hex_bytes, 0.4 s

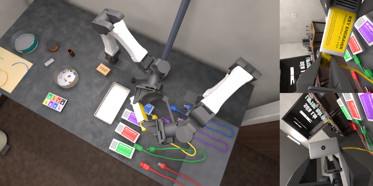R -11 769 178, -33 8 -94, 47 88 -9, 59. L 21 734 77, -90 41 -14, 42 91 -5, 25. Camera 962, 0 96 29, 100 0 0

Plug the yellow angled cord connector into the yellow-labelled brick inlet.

7E38197D87E77DE7E45B484A8158017FF7EA816CC6
